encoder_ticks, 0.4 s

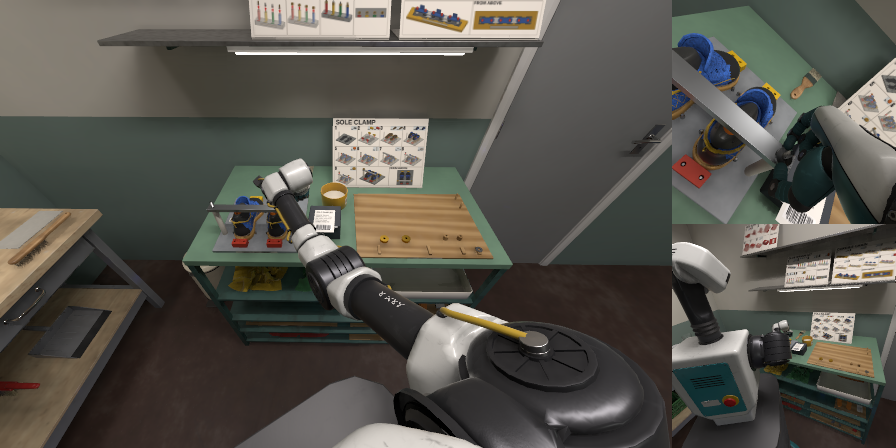R joints 51 -2 48 -12 -65 24, 691 -241 141, -1 6 -100, 93 -35 -3, 10, tips 18 29 107, 18 63 108, 6 45 63, -10 42 56, -22 42 51. Torso joints 455. Base. Head -30 45. Camera 64 -44 710, 61 -35 -71, -50 -87 0
2625,2031,2599,1909,1304,2325,10,18,29,107,18,63,108,6,45,63,-10,42,56,-22,42,51,455,0,0,2048,1706,2559

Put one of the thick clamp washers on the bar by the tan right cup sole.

2626,2030,2594,1909,1306,2326,23,17,20,107,16,76,107,6,43,72,-10,40,62,-22,41,55,455,0,0,2048,1707,2559
